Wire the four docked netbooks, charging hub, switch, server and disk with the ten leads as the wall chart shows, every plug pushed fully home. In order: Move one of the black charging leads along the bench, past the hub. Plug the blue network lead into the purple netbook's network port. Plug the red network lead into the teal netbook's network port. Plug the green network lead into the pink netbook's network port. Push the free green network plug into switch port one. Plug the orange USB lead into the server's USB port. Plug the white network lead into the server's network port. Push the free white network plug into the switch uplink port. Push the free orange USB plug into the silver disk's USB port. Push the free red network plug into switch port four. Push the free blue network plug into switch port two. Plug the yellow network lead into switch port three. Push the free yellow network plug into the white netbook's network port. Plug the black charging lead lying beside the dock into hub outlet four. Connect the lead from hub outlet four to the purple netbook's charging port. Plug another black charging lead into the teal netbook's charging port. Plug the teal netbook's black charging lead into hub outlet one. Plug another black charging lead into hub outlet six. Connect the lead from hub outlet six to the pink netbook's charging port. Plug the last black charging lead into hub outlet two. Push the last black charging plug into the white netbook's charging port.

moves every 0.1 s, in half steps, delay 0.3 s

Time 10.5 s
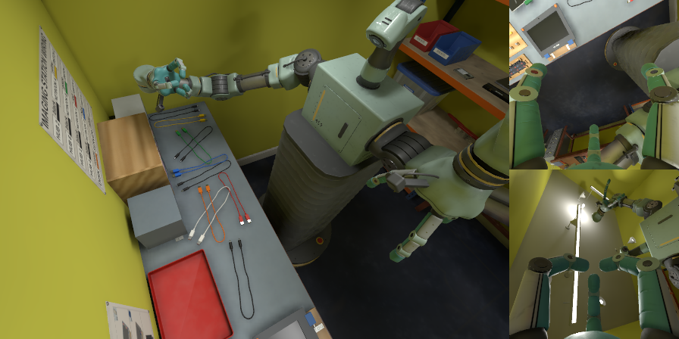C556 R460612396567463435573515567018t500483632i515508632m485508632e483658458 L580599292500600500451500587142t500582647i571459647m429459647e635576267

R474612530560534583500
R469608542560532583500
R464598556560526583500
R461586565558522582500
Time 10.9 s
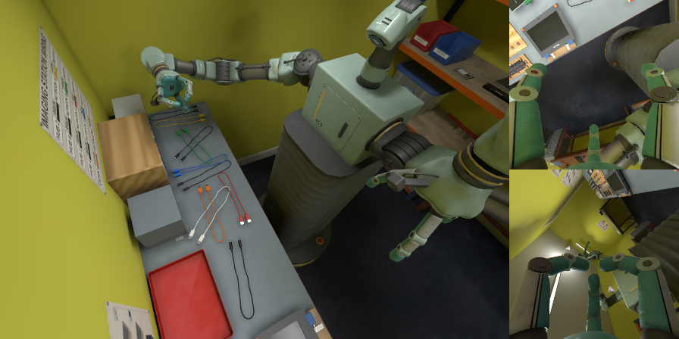C556 R458633395552515416579529554018t500483632i515508632m485508632e485651474 L580599292500600500451500587142t500582647i571459647m429459647e635576267

R461568567555518576500
R465552564547514570500
R474536556540508557500
R478524549535506549500
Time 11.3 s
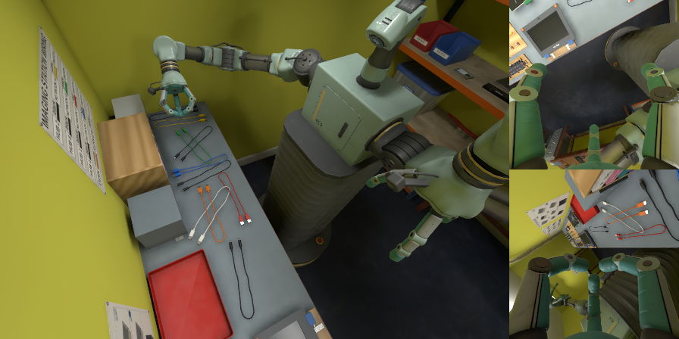C556 R450651404522560423570545555018t500483632i515508632m485508632e489643488 L580599292500600500451500587142t500582647i571459647m429459647e635576267

R483514545529504544500
R485510541527504542500
R487506541527502542500
R489504537525502538500
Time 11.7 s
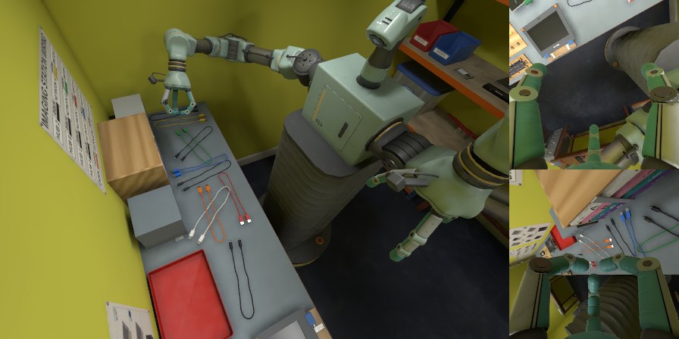C556 R445658414495579439557552563018t500483632i515508632m485508632e493637496 L580599292500600500451500587142t500582647i571459647m429459647e635575267

R494500528518500527500
hold
hold
hold
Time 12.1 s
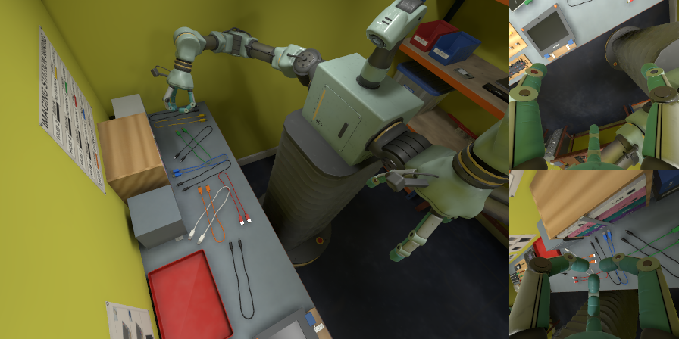C556 R442660421475584451546554570018t500483632i515508632m485508632e497633501 L580599292500600500451500587142t500582647i571459647m429459647e635575267

hold
hold
hold
R504496498
